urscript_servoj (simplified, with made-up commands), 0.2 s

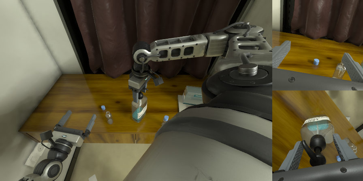R joints 63 84 -76 125 -99 81 31, 324 -342 944, 1 0 -100, -19 98 0, 64. L joints 49 21 -97 82 83 28 152, 468 -106 894, 53 -85 0, -85 -53 0, 110. Torso joints 462. Base. Head -48 45. Camera 94 -60 1338, 47 -52 -71, -74 -67 0
right: servoj([1.1067, 1.4672, -1.3219, 2.1888, -1.7363, 1.4198, 0.5327])
right: rq_move(107)
left: servoj([0.8474, 0.3637, -1.6939, 1.4243, 1.4482, 0.4844, 2.6485])
left: rq_move(0)
set_torso([0.462])
set_base([0.000, 0.000, 0.0000])
set_head([-0.8364, 0.7868])

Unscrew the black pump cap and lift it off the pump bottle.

right: servoj([1.1062, 1.4671, -1.3215, 2.1888, -1.7363, 1.4199, 0.5414])
right: rq_move(199)
set_base([0.000, 0.000, 0.0001])
